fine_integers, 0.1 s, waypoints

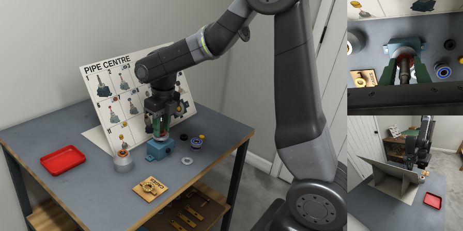R 527 5 93, 0 0 -100, 1 -100 0, 32. Base. Camera 12 556 598, 56 -65 -51, -74 -67 5
52704,455,9308,31382,145,2,3224,0,0,0

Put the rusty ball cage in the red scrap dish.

52730,471,9269,31442,182,-72,1197,27,23,-4
